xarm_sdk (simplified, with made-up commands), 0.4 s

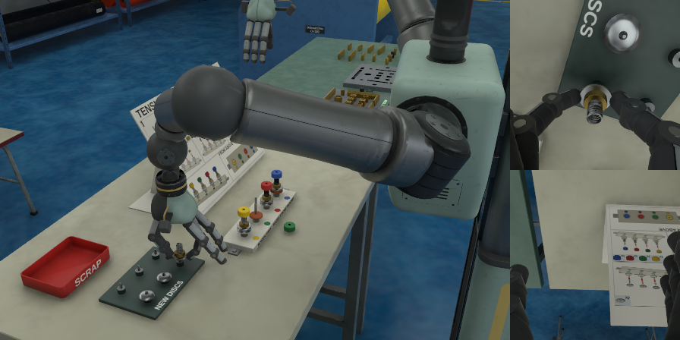R 528 -399 304, 0 0 -100, 0 100 0, 126, tips 0 -75 145, 23 74 147, 0 74 147, -23 74 147. L 521 210 39, -3 0 -100, 98 17 -3, 26, tips 0 23 145, 23 -93 137, 0 -20 146, -23 -87 140. Base. Camera 89 1028 701, 27 -84 -46, -95 -30 -1
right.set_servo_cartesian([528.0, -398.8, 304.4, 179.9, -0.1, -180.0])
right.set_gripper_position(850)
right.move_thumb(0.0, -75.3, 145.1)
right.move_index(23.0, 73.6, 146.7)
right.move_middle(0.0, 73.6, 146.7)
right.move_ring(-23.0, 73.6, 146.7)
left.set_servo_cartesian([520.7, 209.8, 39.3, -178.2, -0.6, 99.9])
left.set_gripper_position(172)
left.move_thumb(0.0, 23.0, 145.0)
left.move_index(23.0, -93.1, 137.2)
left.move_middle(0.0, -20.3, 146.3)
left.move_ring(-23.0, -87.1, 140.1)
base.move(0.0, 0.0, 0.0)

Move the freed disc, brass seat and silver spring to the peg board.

right.set_servo_cartesian([528.1, -399.1, 304.3, 180.0, -0.1, -180.0])
left.set_servo_cartesian([520.5, 209.5, 29.9, -178.1, -0.6, 100.0])
left.set_gripper_position(176)
left.move_thumb(0.0, 24.1, 145.1)
left.move_index(23.0, -93.7, 137.0)
left.move_middle(0.0, -21.3, 146.4)
left.move_ring(-23.0, -87.8, 140.1)
base.move(0.1, -0.1, 0.0)
